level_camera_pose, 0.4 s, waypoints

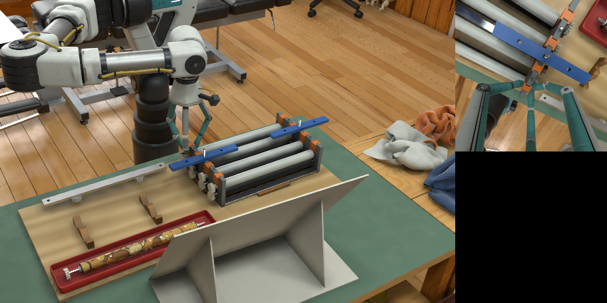R -73 871 1235, 0 100 0, -87 0 -49, 11, tips 0 -25 200, 6 2 198, -5 2 198. Base. Camera 958, 2 58 81, 100 -4 0
R482718559500600500413500451011t500500500i500500500m500500500 B500500500

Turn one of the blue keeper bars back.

R482718559500600500413500451058t500493500i530518502m471518502
